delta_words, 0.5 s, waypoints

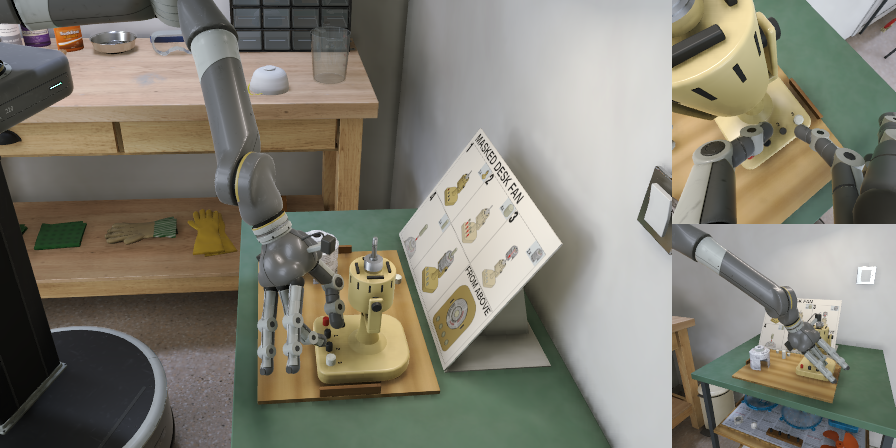R 4 710 779, 47 83 -29, -54 1 -84, 28, tips 0 -27 176, 30 121 160, 0 24 178, -30 121 160. Camera 797, 2 55 84, 100 -3 0

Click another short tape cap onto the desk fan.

R right 21 up 15 away 157 tipaway 2 ccw 1 tipleft 4 open 16t500492500i500503498m500508500r500503497
